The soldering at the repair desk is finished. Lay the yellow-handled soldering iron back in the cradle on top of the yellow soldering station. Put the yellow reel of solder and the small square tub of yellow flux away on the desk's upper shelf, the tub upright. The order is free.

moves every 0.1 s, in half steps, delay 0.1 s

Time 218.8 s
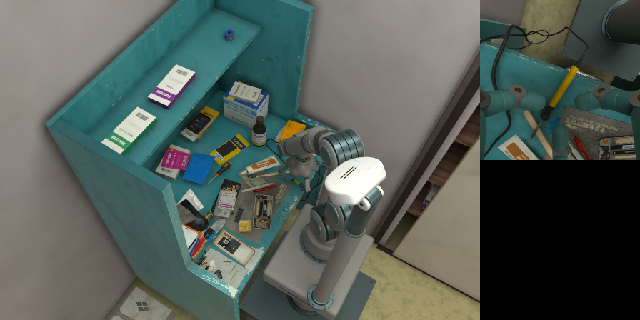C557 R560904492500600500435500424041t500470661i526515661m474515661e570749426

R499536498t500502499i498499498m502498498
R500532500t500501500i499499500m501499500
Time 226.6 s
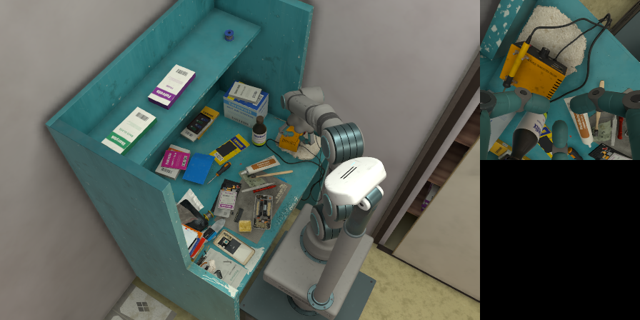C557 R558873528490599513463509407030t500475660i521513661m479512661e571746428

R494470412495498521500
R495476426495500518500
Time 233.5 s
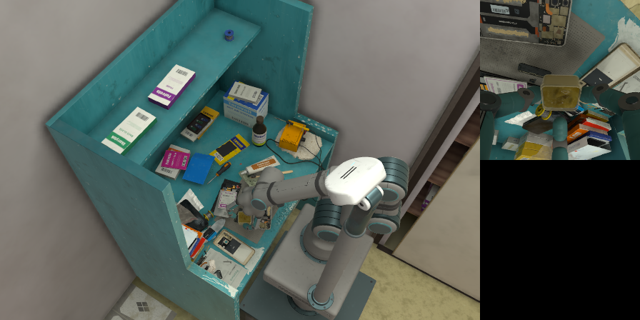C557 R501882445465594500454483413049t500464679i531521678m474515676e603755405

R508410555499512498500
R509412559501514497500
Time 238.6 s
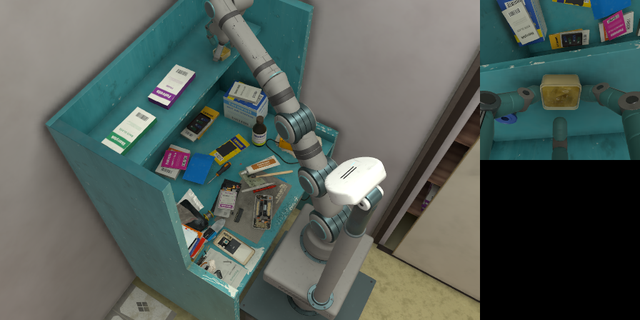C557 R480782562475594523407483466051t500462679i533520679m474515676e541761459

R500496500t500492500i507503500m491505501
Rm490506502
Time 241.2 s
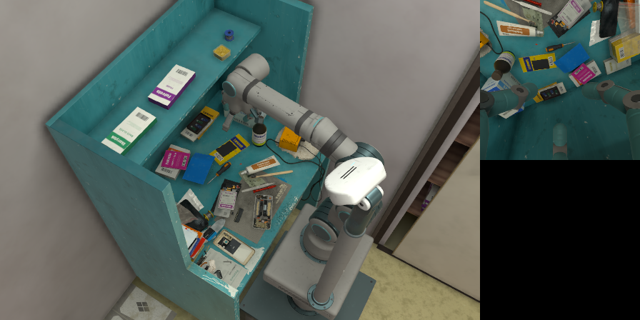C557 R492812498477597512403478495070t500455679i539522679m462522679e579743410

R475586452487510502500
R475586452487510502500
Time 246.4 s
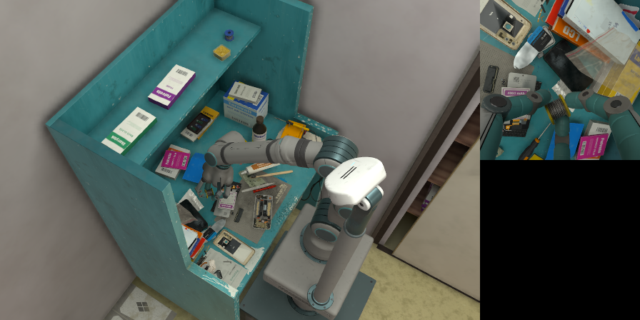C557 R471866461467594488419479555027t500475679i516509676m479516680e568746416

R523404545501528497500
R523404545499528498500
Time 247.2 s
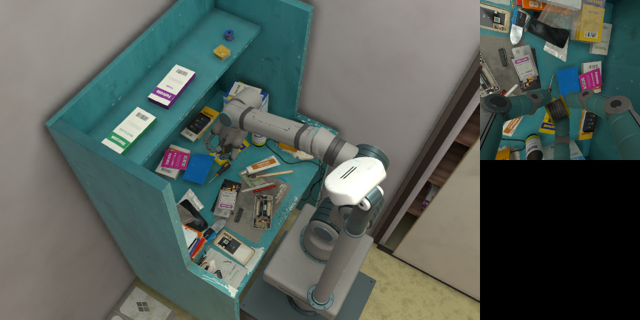C557 R481826481465594502448479583027t500475679i516509676m479516680e582743408

R523404545499528498500
R523404545501528497500
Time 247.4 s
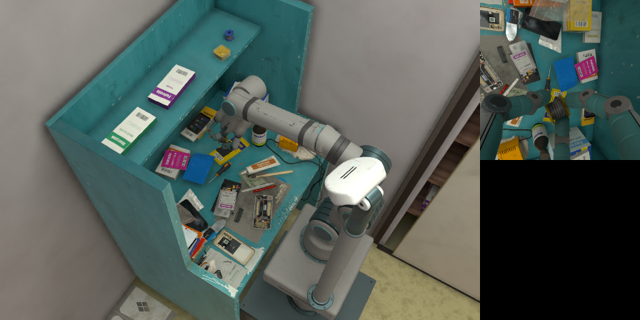C557 R484813487466594506460480589027t500475679i516509676m479516680e583743407

R524406546502528499500
R523406545500528500500
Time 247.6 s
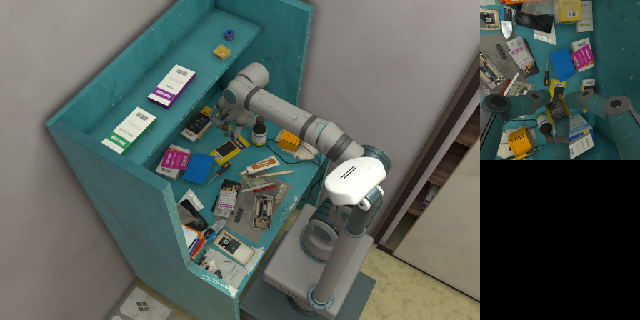C557 R487802492467594510470479593027t500475679i516509676m479516680e583742407

R519408550500528500500
R512412557502530499500
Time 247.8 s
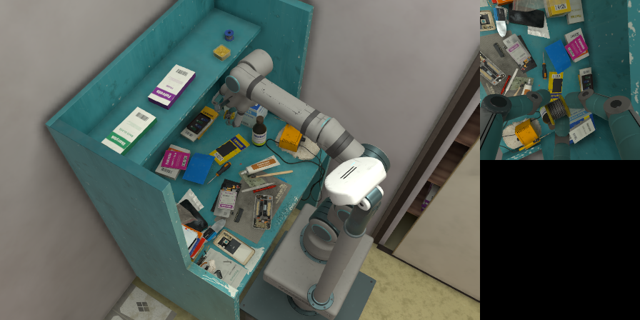C557 R489792498468594513480480596027t500475679i516509676m479516680e581742408

R505418567502530499500
R493426575500530500500
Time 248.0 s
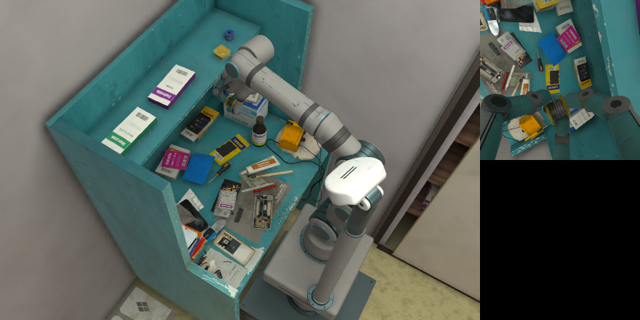C557 R490784503470594516489479597027t500475679i516509676m479516680e579741410

R484442576500528500500
R478456571500524500500
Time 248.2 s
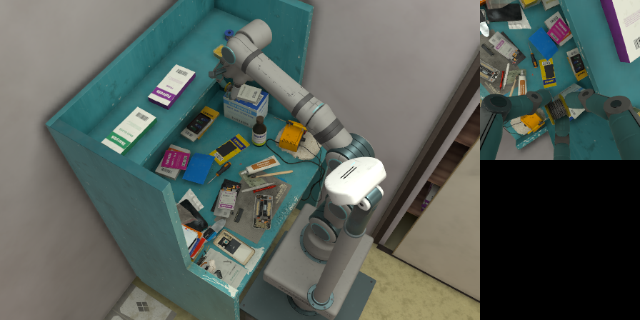C557 R489775514472594520502480598027t500475679i516509676m479516680e569741418

R479470558502518499500
R484482540503512501500
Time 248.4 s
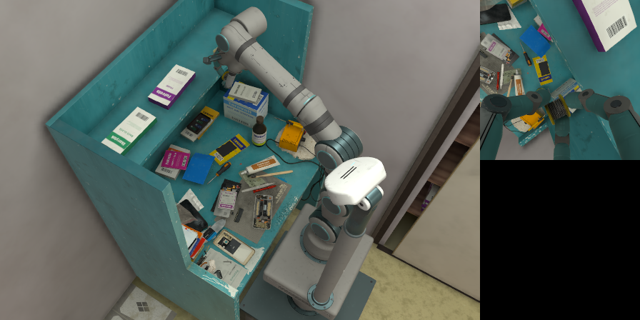C557 R487772520474594521508480598027t500475679i516509676m479516680e566742422

R489490522501508502500
hold
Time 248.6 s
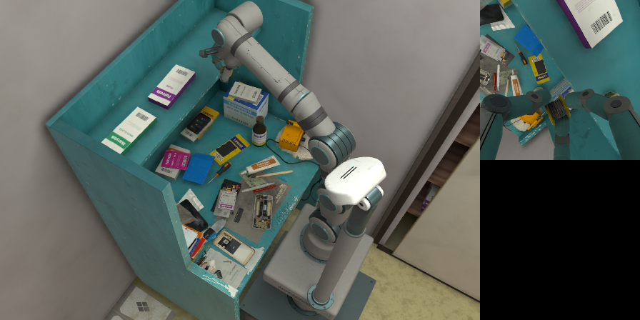C557 R485771523475594523512480597027t500475679i516509676m479516680e562743426

hold
R500498500
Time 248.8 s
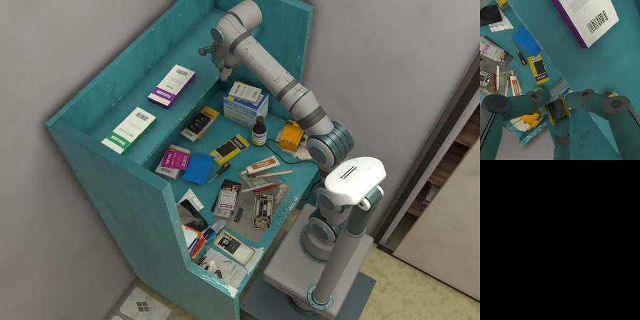C557 R485770524475594523513480597027t500475679i516509676m479516680e561743427

hold
hold
R488504511502494499500
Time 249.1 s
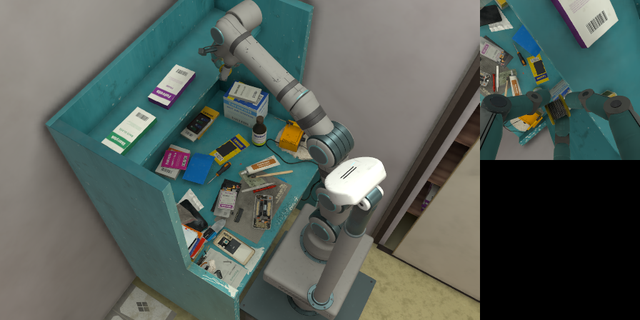C557 R485770524475594523513480597027t500475679i516509676m479516680e561743427

R471508525500486500500
R457516539500480500500
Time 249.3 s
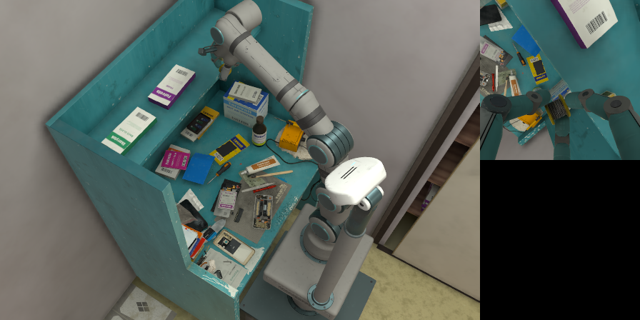C557 R483771525474594523509479597027t500475679i516509676m479516680e558744430

R449518547501476502500
R454524543500482500500
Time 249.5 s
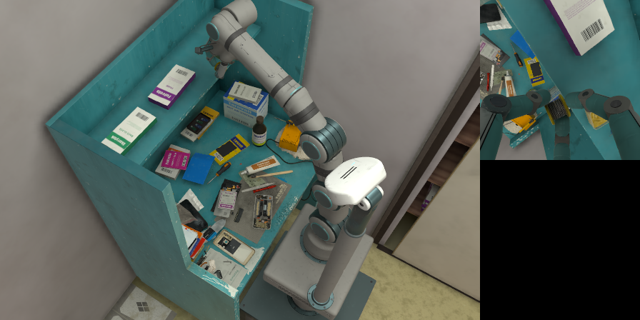C557 R479772529473594521504479598027t500475679i516509676m479516680e556745433

R467528533500490500500
R475528524
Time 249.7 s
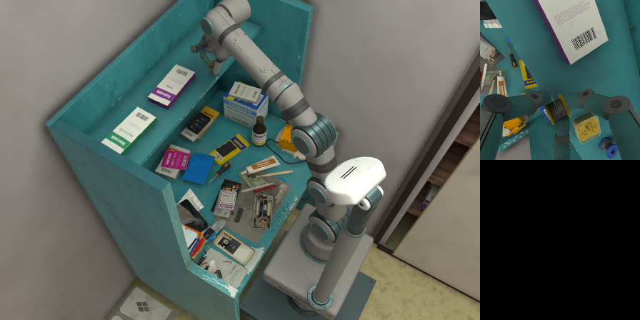C557 R474775534472594518496480598027t500475679i516509676m479516680e550748439

R483528521
R490524514
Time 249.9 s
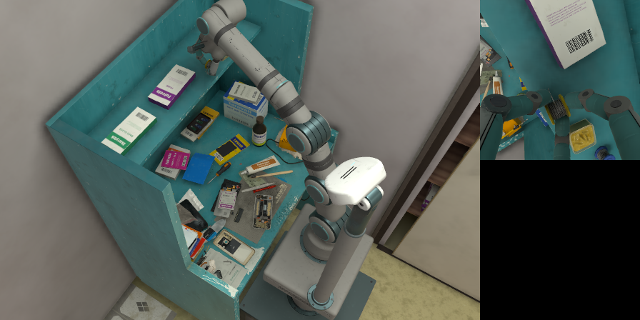C557 R471779537471594518494480598027t500475679i516509676m479516680e547750442

R495518506
R497508502
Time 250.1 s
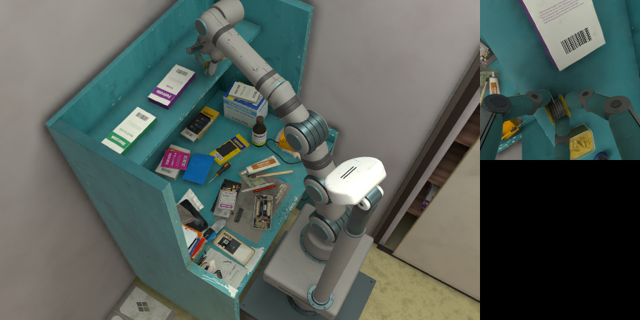C557 R470782538471594518495480598027t500475679i516509676m479516680e547750442

Rm509490495
R500500500
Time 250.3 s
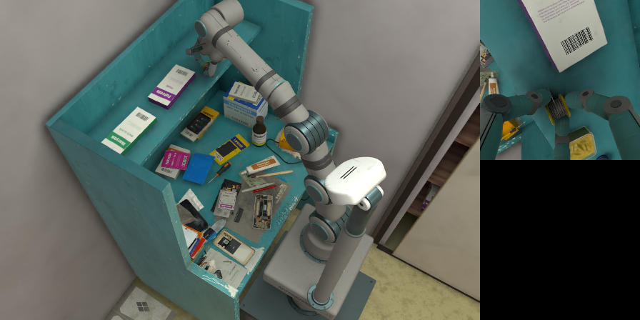C557 R469782539471594518495480598027t500475679i516509676m479516680e547750442

hold
Rt500506498i498499499m506492497
R500498500t500502499i499500500m502497499
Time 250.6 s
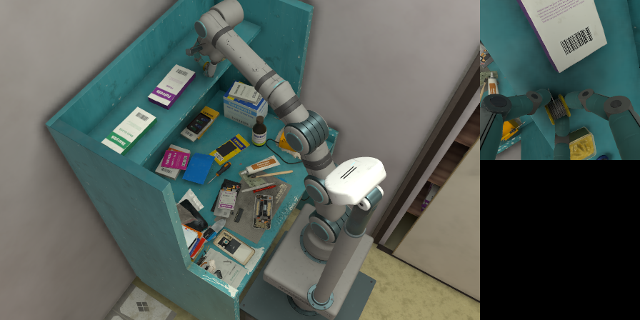C557 R469782539471594518495479598027t500475679i516509676m479516680e547750442

R498498501t500499500i501501500m499501500
R497498502t500497500i503502500m497502500
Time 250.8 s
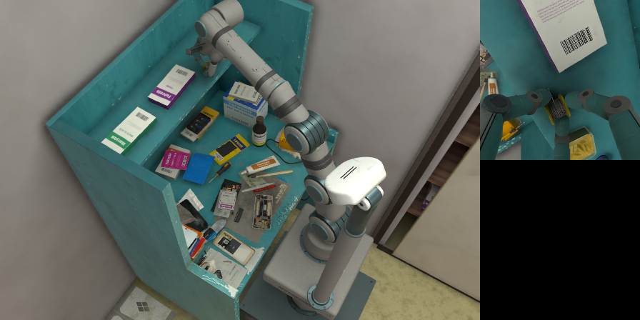C557 R469782539471594518495479598028t500474680i516509677m479516680e547750442

Rt500495500i505502500m496502500
R498498501t500489499i512507501m491503499
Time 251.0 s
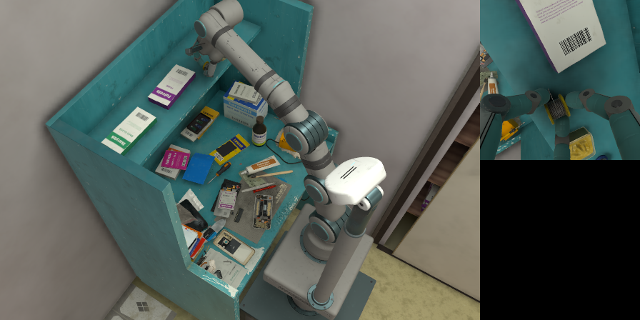C557 R469782539471594518495479598032t500472680i518510677m477518680e547751443

R497498502t500492499i511507502m492501499
R497498502t500496499i509505501m495500499
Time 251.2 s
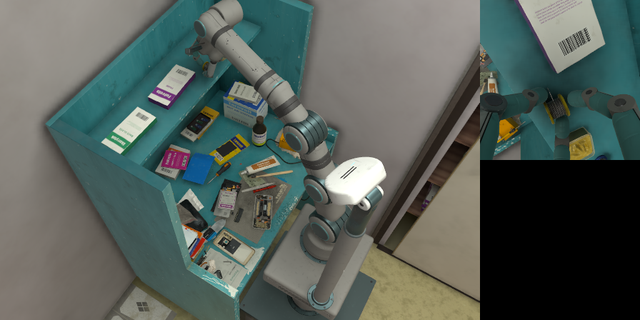C557 R469782539471594518495479598045t500465679i525514677m472519679e546751443

Ri504503501
Ri502501501
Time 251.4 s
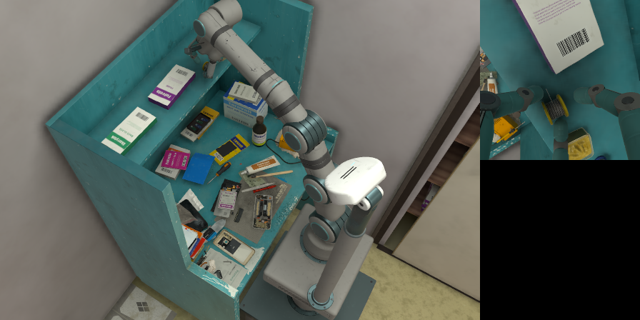C557 R468782539471594518495479598052t500463679i530517678m469519679e546751443

R500498500
hold
hold
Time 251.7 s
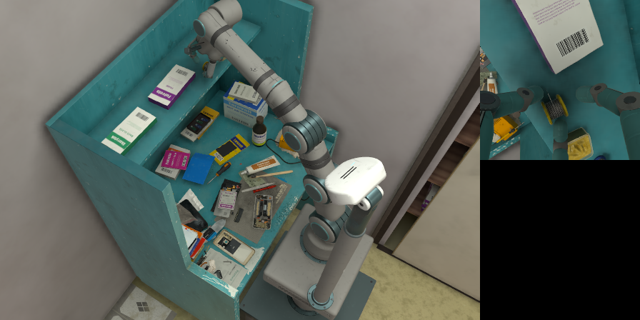C557 R468782539471594518495479598052t500463679i531518679m469519679e546751443

R502482496t500494500i506503500m494503500
R506462491t500484500i514508500m486507500
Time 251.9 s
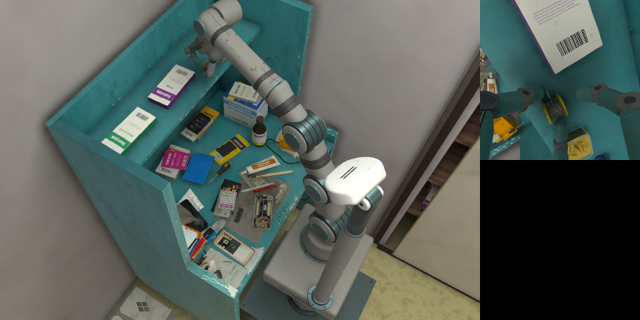C557 R468781539471594518495480598053t500463679i531518679m469519679e546751443

R518440480m487507500
R529430468
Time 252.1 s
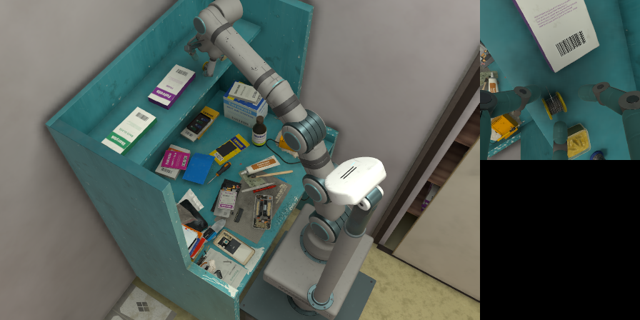C557 R469777538471594518495479598066t500456679i537521679m463522679e546751443

R542428452
R549440440
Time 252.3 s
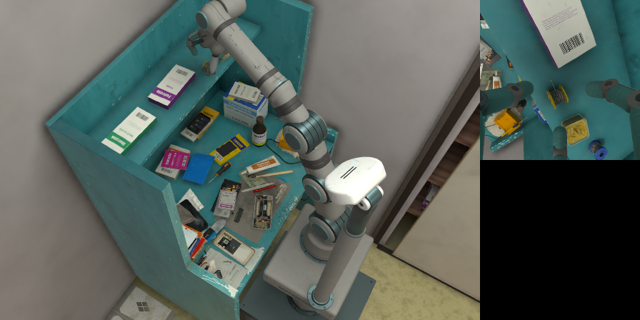C557 R473768534471594519495479598083t500448679i544526679m455526679e549749440

R547448444
R541458453
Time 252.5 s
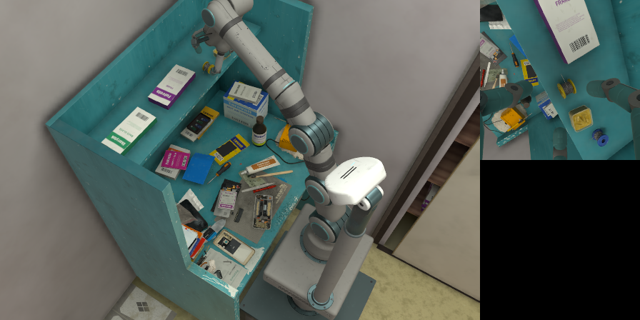C557 R477763528471594519495479598084t500448679i545526679m455526679e551747437

R528472466
R519480478
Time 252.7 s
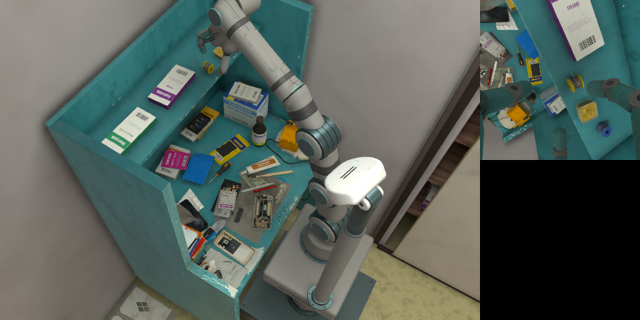C557 R482758523471594519495479598084t500448679i545526679m455526679e555745433

R509492492
R503496498
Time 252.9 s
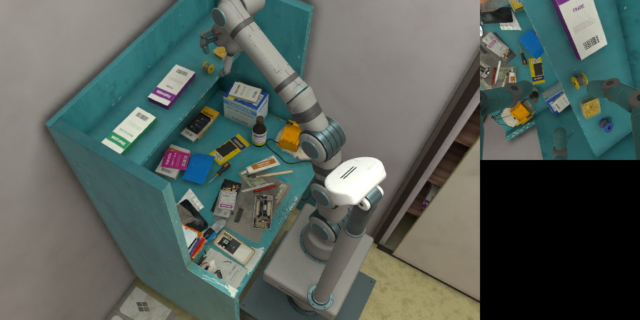C557 R484756520471594518495479598084t500448679i545526679m455526679e557744431

hold
hold
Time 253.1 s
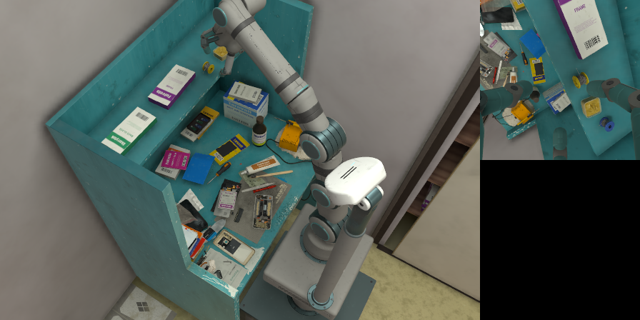C557 R485755520471594518495479598084t500448679i545526679m455526679e557744431

hold
hold
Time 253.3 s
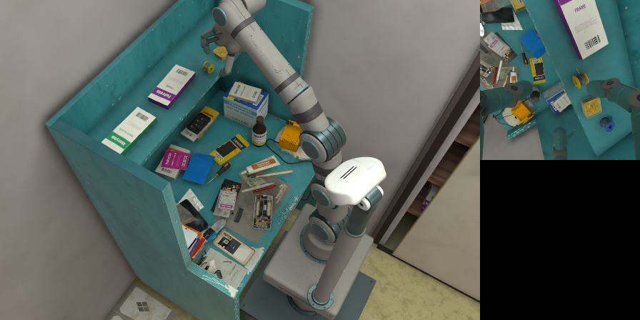C557 R485755520471594518495479598084t500448679i545526679m455526679e557744431

hold
hold
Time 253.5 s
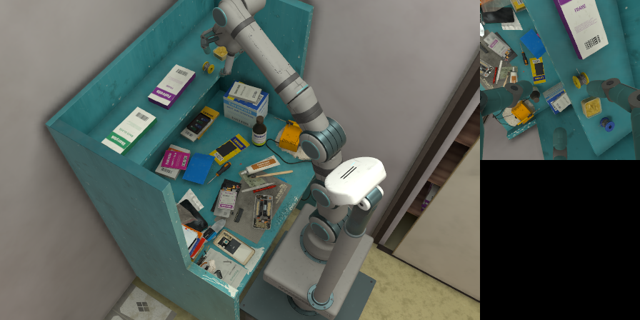C557 R485755520471594518495479598084t500448679i545526679m455526679e557744431

hold
hold
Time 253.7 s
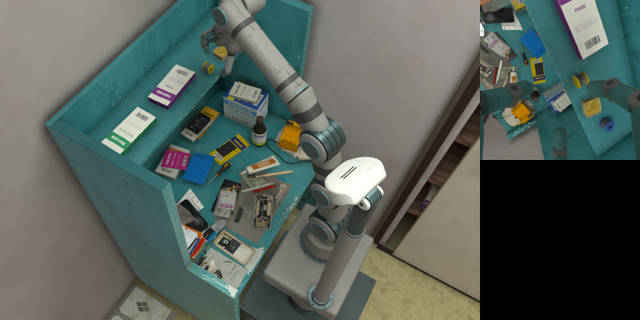C557 R485755520471594518495479598084t500448679i545526679m455526679e557744431

hold
hold
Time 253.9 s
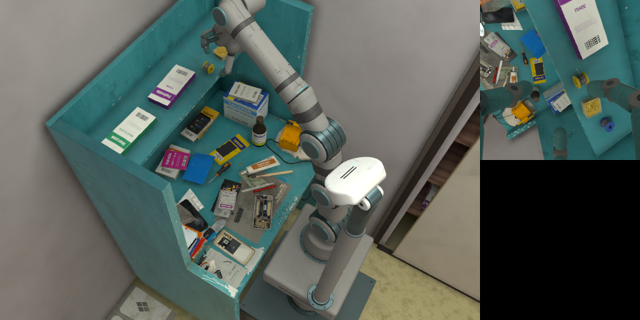C557 R485755520471594518495479598084t500448679i545526679m455526679e557744431

done
